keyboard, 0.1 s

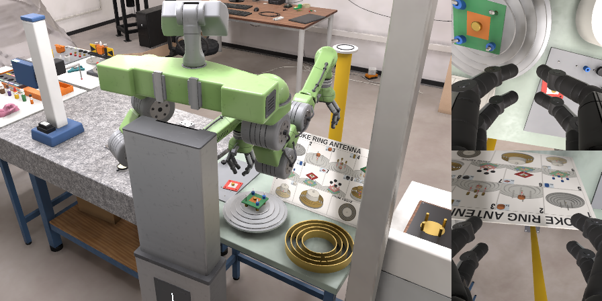R 353 794 1579, 0 100 0, -88 0 47, 100, tips 18 -58 146, 18 58 147, -18 58 147, -18 -58 147. L 41 964 1500, 0 100 0, -92 1 38, 20, tips 18 18 147, 18 -18 147, -18 -18 147, -18 18 146. Base. Camera 1139, -1 50 86, 100 2 0

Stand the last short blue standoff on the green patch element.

L> a14 f4 w10 e8
